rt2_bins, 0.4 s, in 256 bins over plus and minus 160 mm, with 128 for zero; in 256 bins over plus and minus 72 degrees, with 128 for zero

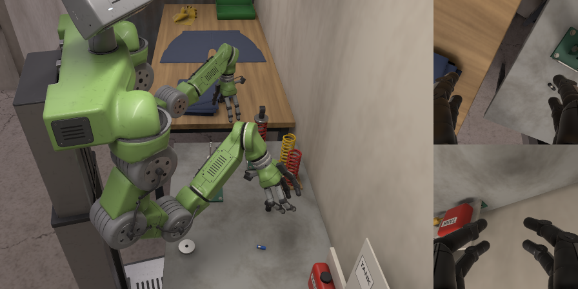R 490 -159 210, 48 -39 -78, 62 78 -1, 50, tips 18 -33 147, 18 33 147, -18 33 147, -18 -32 147. L 465 440 160, 0 0 -100, 23 -97 0, 126, tips 18 74 147, 18 -74 147, -18 -74 147, -18 74 147. Base. Camera 71 -832 1038, 21 75 -63, 96 -26 1

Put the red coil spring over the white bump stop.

0 165 193 126 138 142 174 154 128 128 128 128 128 128 128 128 128 128 128 128 128 128 128 128 128 128 0 128 128 128 128 128 128 128 128 128 128 128 128 128 128 128
